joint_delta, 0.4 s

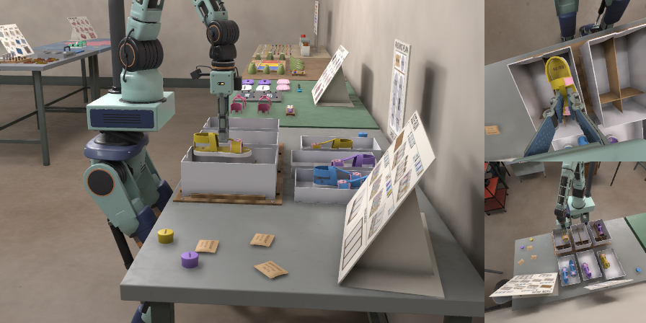R joints 36 14 -2 129 2 37 -39, 315 -216 145, 0 1 -100, 0 100 1, 10. Torso joints 376. Base. Camera 488 -1725 524, -8 95 -29, 100 8 0

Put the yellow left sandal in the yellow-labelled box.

R505595505514510392490490 B500500500
